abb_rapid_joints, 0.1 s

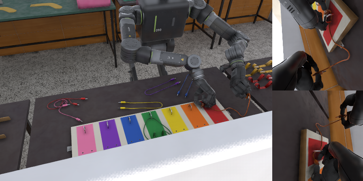R joints 91 15 -95 83 37 -62 26, 639 0 23, 40 -37 -84, 68 73 0, 6, tips 17 32 105, 18 62 107, 6 43 73, -10 40 65, -22 39 59. L joints 68 36 -56 93 27 -48 -30, 706 172 108, 79 36 -50, -42 91 0, 1, tips 17 -34 107, 19 -55 108, 7 -45 63, -10 -43 55, -22 -42 50. Torso joints 190. Base. Camera 1252 -490 748, -74 19 -65, 26 96 -1
T_ROB_R: MoveAbsJ [91.2,14.6,-94.7,83.4,37.4,-61.9,26.2], vmax, fine, tool0;
T_ROB_R: g_MoveTo 5.9;
T_ROB_R: Set_thumb [17.4,31.8,105.4];
T_ROB_R: Set_index [17.9,62.0,107.0];
T_ROB_R: Set_middle [6.1,43.4,73.1];
T_ROB_R: Set_ring [-9.9,40.1,65.2];
T_ROB_R: Set_little [-21.5,39.3,58.9];
T_ROB_L: MoveAbsJ [68.3,35.5,-56.2,92.5,27.2,-48.2,-30.3], vmax, fine, tool0;
T_ROB_L: g_MoveTo 0.8;
T_ROB_L: Set_thumb [17.4,-34.1,106.8];
T_ROB_L: Set_index [18.6,-55.2,108.1];
T_ROB_L: Set_middle [6.8,-44.6,62.9];
T_ROB_L: Set_ring [-9.7,-43.5,55.3];
T_ROB_L: Set_little [-21.9,-41.9,50.4];
Set_torso [190.1];
Set_base [0.0,0.0,0.0];

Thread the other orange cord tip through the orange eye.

T_ROB_R: g_MoveTo 1.6;
T_ROB_R: Set_thumb [17.4,34.0,106.3];
T_ROB_R: Set_index [18.0,58.0,108.0];
T_ROB_R: Set_middle [6.1,43.4,74.0];
T_ROB_R: Set_ring [-10.0,40.1,65.9];
T_ROB_R: Set_little [-21.4,39.0,59.9];
T_ROB_L: g_MoveTo 0.6;
T_ROB_L: Set_thumb [17.1,-40.2,103.8];
T_ROB_L: Set_index [19.6,-48.7,104.0];
T_ROB_L: Set_middle [6.8,-44.6,62.8];
T_ROB_L: Set_ring [-9.8,-43.7,55.2];
T_ROB_L: Set_little [-21.5,-41.9,50.4];
Set_base [0.0,0.1,0.0];
